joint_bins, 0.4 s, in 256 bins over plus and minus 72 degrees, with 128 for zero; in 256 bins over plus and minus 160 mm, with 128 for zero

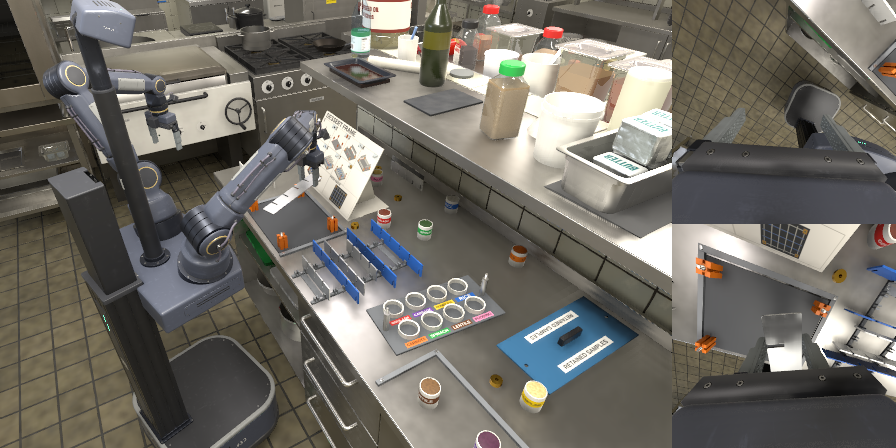R joints 3 44 35 82 -44 75 33, 522 -96 190, 1 -1 -100, 16 -99 1, 50. L joints 2 -15 -23 115 -25 71 -1, 259 402 254, 0 0 -100, 29 -96 0, 110. Torso joints 578. Base. Camera -381 -1156 1009, 57 58 -59, 71 -70 0

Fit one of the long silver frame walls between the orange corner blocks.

121 128 126 127 131 128 146 92 128 128 128 128 128 128 128 255 128 128 128 128
